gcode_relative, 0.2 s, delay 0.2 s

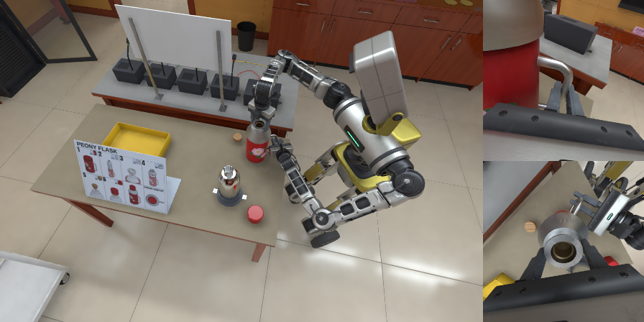R 367 -280 262, 0 0 -100, -54 84 1, 66. L 270 -275 111, -14 -93 -33, -99 15 0, 12. Base. Camera 702 365 1089, -19 -50 -85, -94 33 2

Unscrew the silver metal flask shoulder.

T1 G91 G1 X0.1 Y-0.5 Z0.1 A0.0 B-0.2 C0.1 S79.3
T2 G91 G1 X0.0 Y0.0 Z0.0 A0.0 B0.0 C0.0 S0.0
